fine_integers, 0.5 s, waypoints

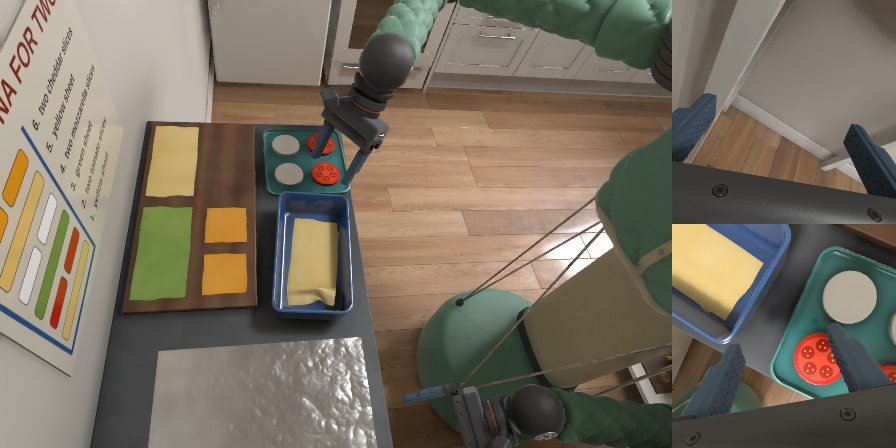R 695 -207 961, 33 26 -90, 60 -80 -1, 71. L 559 241 736, 90 0 -44, 16 -93 33, 110. Camera 847 303 1559, -19 -52 -83, -98 13 15
69517,-20725,96117,-27783,-9283,-6161,7102,55943,24117,73579,24651,4761,15301,11000

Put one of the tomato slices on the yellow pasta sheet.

68247,-25598,95517,-26698,-11596,-5805,7102,55949,24147,73565,24633,4778,15302,11000
